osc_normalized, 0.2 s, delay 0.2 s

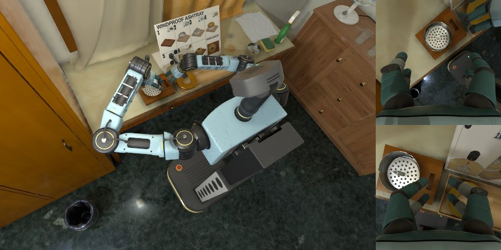R 514 18 885, 42 12 -90, 28 -96 0, 36, tips 19 -26 131, 19 26 131, -19 26 131, -19 -26 131. L 462 193 989, 25 -23 -94, -63 -78 3, 112, tips 19 66 131, 19 -66 131, -19 -66 131, -19 66 131. Base. Camera -107 453 1903, 28 -31 -91, -52 -85 13

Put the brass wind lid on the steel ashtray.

[-0.025, -0.287, 0.012, -0.001, -0.008, -0.080, 0.36, 0.000, 0.000, 0.000, 0.000, 0.000, 0.000, 0.000, 0.000, 0.000, 0.000, 0.000, 0.000, 0.034, -0.270, -0.101, 0.043, 0.087, 0.168, -1.00, 0.000, 0.000, 0.000, 0.000, 0.000, 0.000, 0.000, 0.000, 0.000, 0.000, 0.000, 0.000, 0.000, 0.000, 0.000]
